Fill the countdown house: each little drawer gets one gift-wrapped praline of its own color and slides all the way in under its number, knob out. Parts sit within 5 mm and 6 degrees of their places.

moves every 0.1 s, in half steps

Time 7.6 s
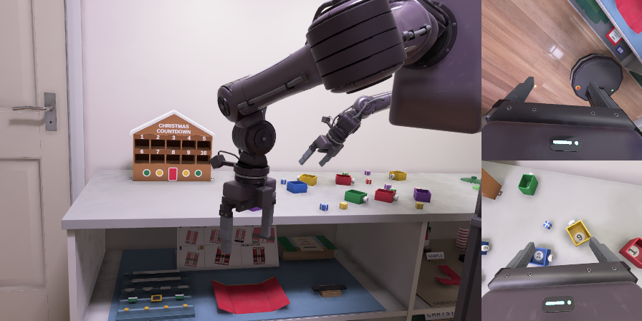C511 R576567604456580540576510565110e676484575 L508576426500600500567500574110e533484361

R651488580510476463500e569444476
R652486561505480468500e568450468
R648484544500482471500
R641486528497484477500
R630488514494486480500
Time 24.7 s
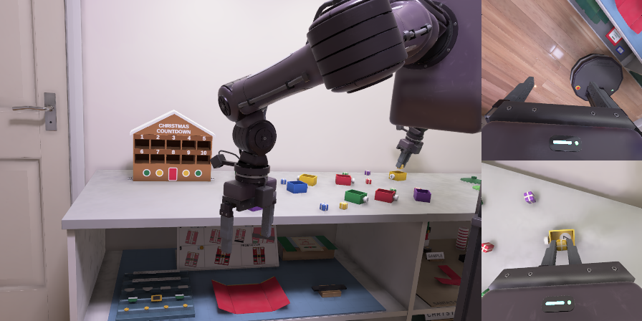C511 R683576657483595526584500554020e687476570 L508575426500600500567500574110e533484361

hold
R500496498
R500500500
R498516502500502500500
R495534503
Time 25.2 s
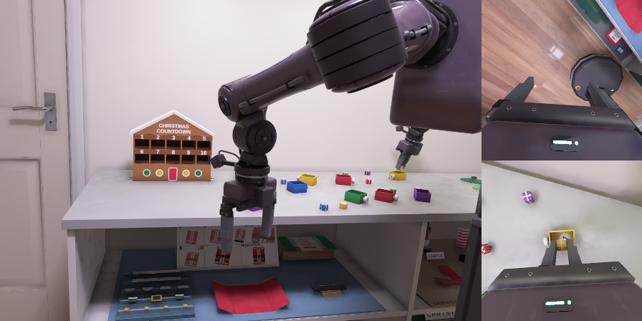C511 R682579658484595526585500553020e686477571 L508575426500600500567500574110e533484361

R495542505500502498500
R497542503
R498530500
R501516496502500500506
hold
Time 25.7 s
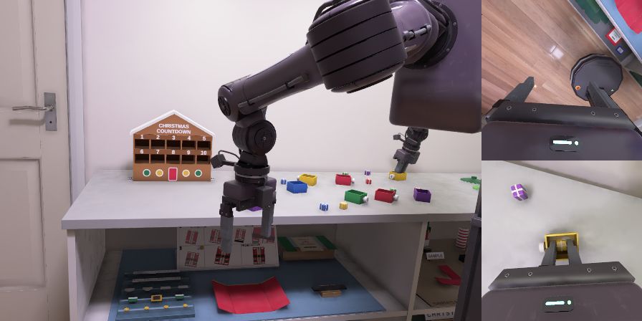C511 R682587659484595526585499552020e680483573 L508575426500600500567500574110e533485361

R501498496
hold
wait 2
R500498498
R500496498
R500482498
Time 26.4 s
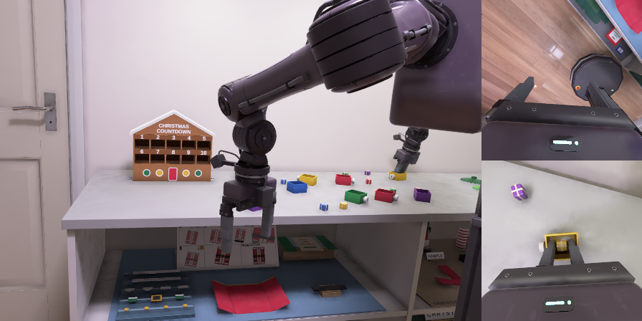C511 R682587659484595527585499552026e680483573 L508575426500600500567500574110e533485361

R500464498
R500454498
R499452496500500500510
R499456485498502500500
R498464469494504499500
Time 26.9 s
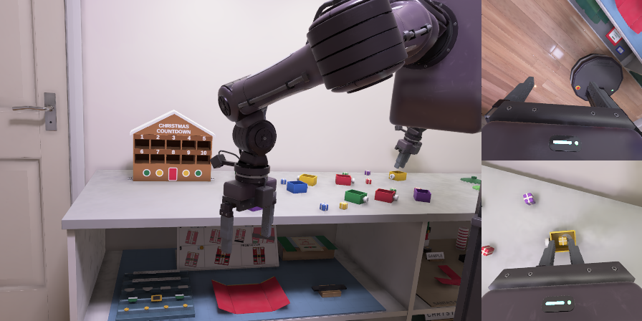C511 R682576657485595526586500551028e686476571 L508576426500600500567500574110e533485361

R498474444490506498500
R496484423488508497500
R497488411487512495500
R496492405487512495500
R494496405487512495500e541490462
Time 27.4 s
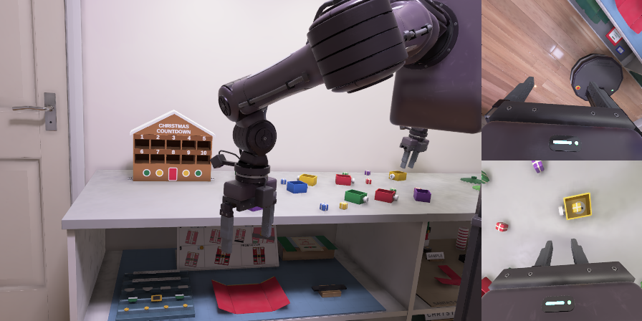C511 R681572635491598516590501543036e700469560 L508575426500600500567500574110e533484361

R494502405485512495500e534496464
R494506407485512495500
R495510407485514493500
R497512411487512493500
R497514418489510496500
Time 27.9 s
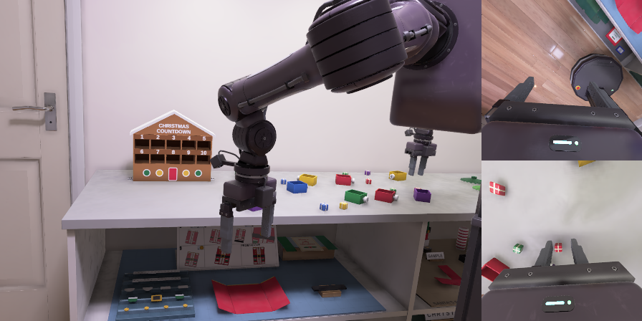C511 R679575610498600504595500531036e708467551 L508576426500600500567500574110e533485361

R499512438491508496500
R498508463495506497500
R498504481
R501500494498500500500
hold
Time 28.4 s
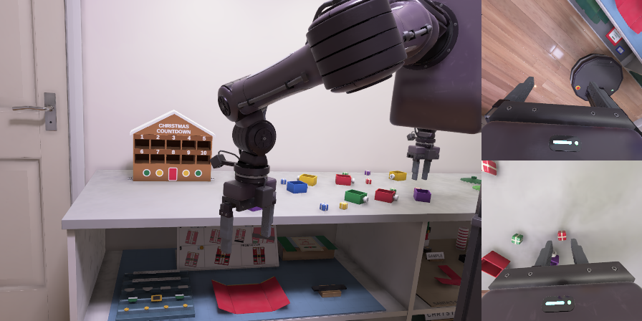C511 R679577603500600500596500528036e710466549 L508576426500600500567500574110e533485361

hold
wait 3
R500500500
hold
hold
hold
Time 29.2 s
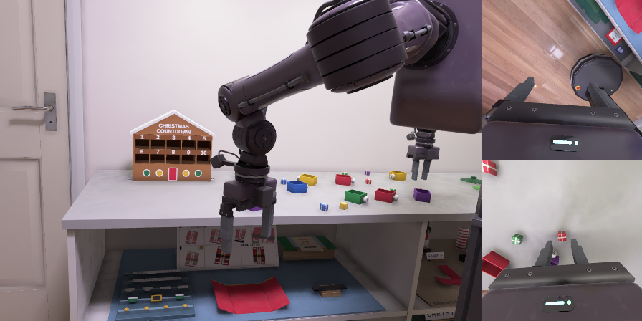C511 R679577603500600500596500528036e709466550 L508576426500600500567500574110e533485361

R502518500
R502538500
R500546500
R500542500502500500481
R502530498
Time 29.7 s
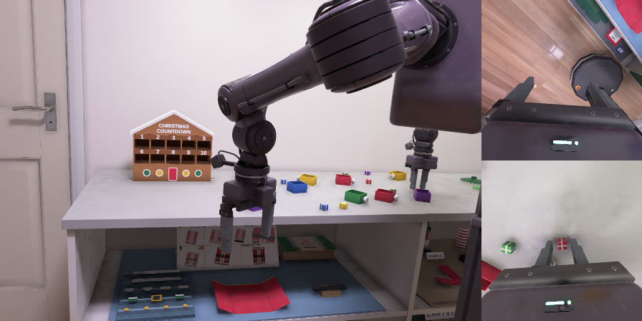C511 R679587603500600500596500528036e706468554 L508576426500600500567500574110e533485361

R502516498
R501506496
hold
hold
hold
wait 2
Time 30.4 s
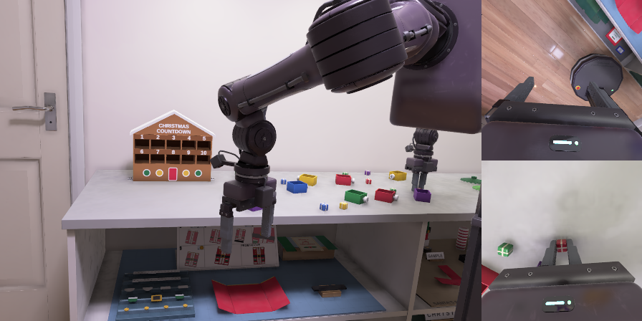C511 R679589603500600500596500528020e705468555 L508576426500600500567500574110e533485361

R500482500
R498464498500502500500e516500483
R492454490500506500500e518500475
R479448483500512500500e518498475
R460450469500522500500
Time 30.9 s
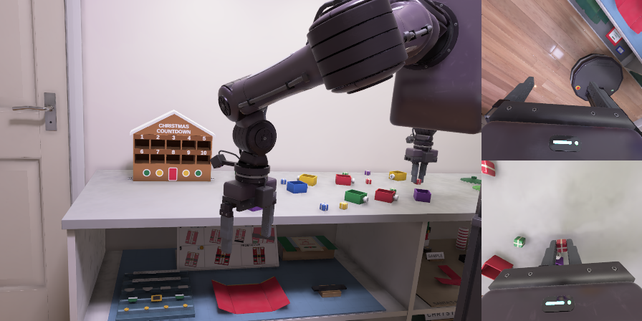C511 R675578601500600500598500521020e709467550 L508576426500600500567500574110e533485361

R442458457500532500500
R433472451500538500500
R427486448500540500500
R425494447500542500500
R425498447498542502500
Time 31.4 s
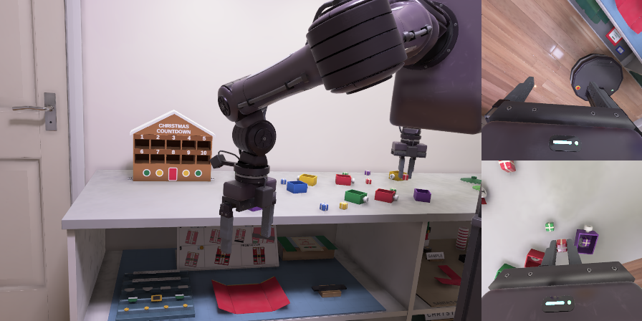C511 R658573589501600501599500488020e709468550 L508576426500600500567500574110e533485361

R428502446498542502500
R430506446500542500500
R431510448500540500500
R436510454500536500500
R454508466500526500500
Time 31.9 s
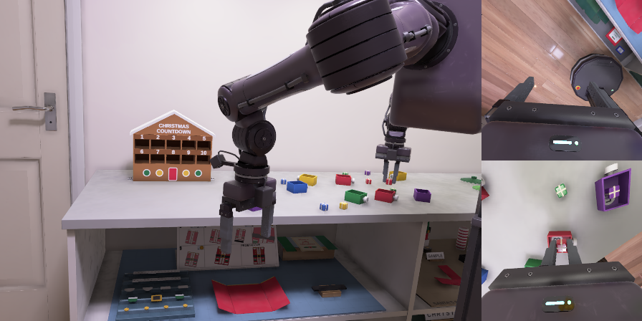C511 R637575574501600500587500450020e701470560 L508576426500600500567500574110e533485361

R474506478500516502500
R488504487500508502500
hold
hold
hold
hold
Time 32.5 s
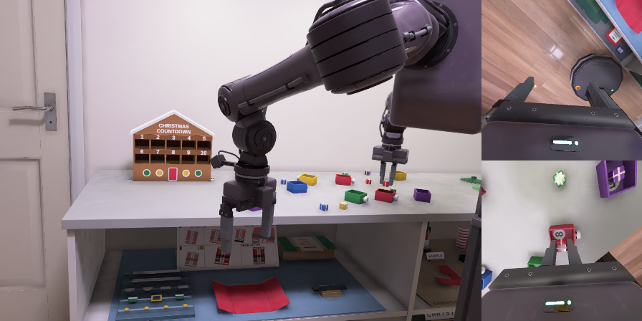C511 R634576572500600500584500445020e698471562 L508576426500600500567500574110e533485361

hold
hold
R507506504500504500500
R510516508500508500500
R509524506
R505530503500502500500
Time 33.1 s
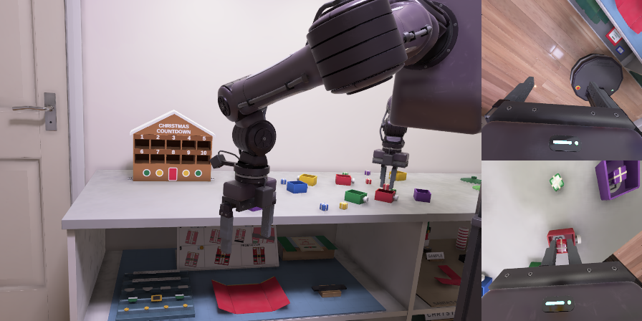C511 R636580573500600500582500442020e698471563 L508576426500600500567500574110e533485361

R504536501
R502536498
R500526498
R500514500500502500506
R500506498
